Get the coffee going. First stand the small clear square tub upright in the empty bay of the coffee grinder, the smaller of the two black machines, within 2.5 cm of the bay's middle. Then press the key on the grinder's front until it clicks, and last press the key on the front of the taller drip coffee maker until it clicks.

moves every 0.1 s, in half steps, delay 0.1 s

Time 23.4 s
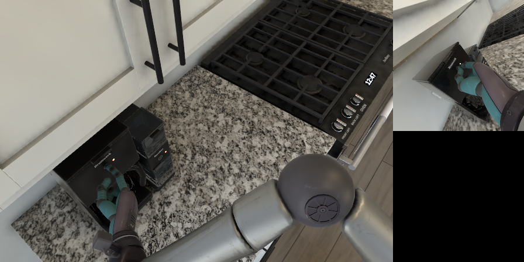C554 R438661324416526548550500587000t533578595i529611621m505540564r490538559l478537555e539603296

R530498481500498500500
R536498475
R529496479
hold
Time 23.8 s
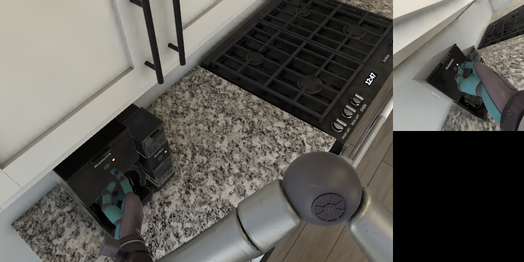C554 R443661320416526547549500587000t533578595i529610621m505540564r490538559l478537555e541600295

hold
hold
hold
hold
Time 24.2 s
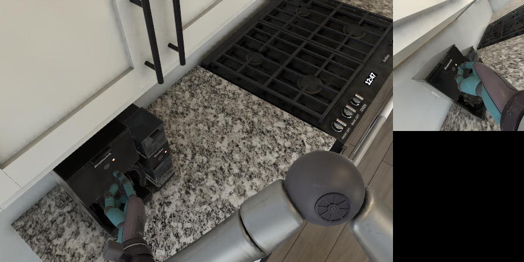C554 R443661320416526547549500587000t533578595i529610621m505540564r490538559l478537555e541600295

hold
hold
R517496490
R533494477
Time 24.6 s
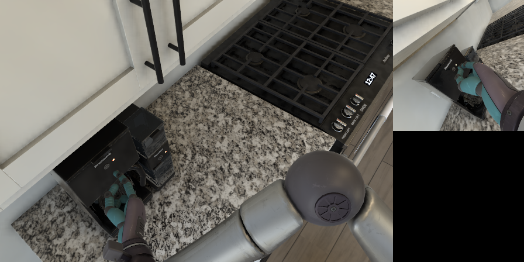C554 R443661319416526547549500587000t533578595i529610621m505540564r490538559l478537555e541600295

R555492460
R569490448
R573488443
R572490444e520472491
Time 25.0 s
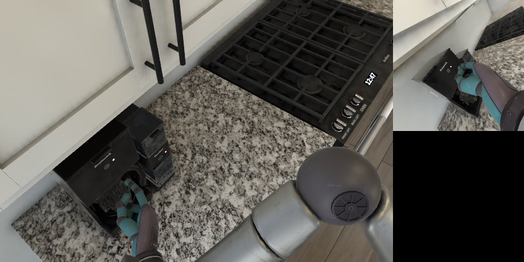C554 R454659311416526547549500587000t533578595i529610621m505540564r490538559l478537555e545594293

R560492455
R546494467
R529496482
hold
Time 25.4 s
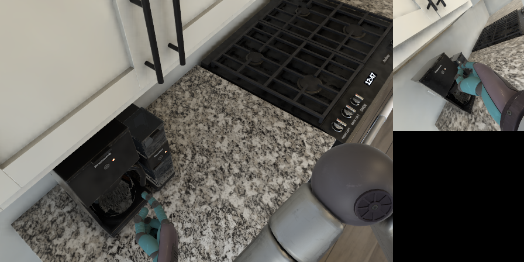C554 R462659305416526547549500587000t533578595i529610621m505540564r490538559l478537555e547591292

hold
hold
hold
hold
